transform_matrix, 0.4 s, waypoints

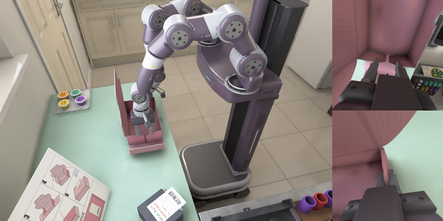R 473 -103 36, 58 0 -81, -1 -100 0, 13. L 458 138 82, 1 0 -100, -100 3 -1, 48. Base. Camera 475 818 833, -13 -72 -68, -98 20 -3
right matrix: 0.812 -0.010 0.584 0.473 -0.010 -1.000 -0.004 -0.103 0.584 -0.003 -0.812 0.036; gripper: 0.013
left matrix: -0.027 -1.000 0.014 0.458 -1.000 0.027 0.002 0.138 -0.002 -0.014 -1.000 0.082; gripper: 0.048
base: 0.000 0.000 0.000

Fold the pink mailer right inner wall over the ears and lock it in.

right matrix: 0.811 -0.010 0.585 0.473 -0.009 -1.000 -0.004 -0.101 0.585 -0.002 -0.811 0.020; gripper: 0.010
left matrix: -0.030 -1.000 0.003 0.455 -1.000 0.030 -0.002 0.138 0.002 -0.003 -1.000 0.075
